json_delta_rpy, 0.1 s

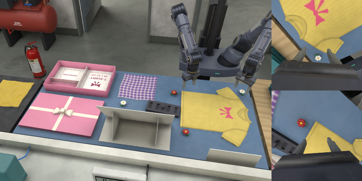R 437 -169 107, 0 0 -100, -60 80 0, 73. L 436 172 122, 0 0 -100, -61 -79 0, 73. Base. Camera 1704 -332 1213, -72 -11 -69, -16 99 0

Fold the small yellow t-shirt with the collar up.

{"right": {"position": {"x": 2.0, "y": -1.8, "z": -3.8}, "rotation": {"roll": 0.0, "pitch": 0.1, "yaw": 3.8}, "grip": 0.63}, "left": {"position": {"x": 2.1, "y": 1.4, "z": -4.7}, "rotation": {"roll": 0.0, "pitch": 0.0, "yaw": -4.0}, "grip": 0.63}}
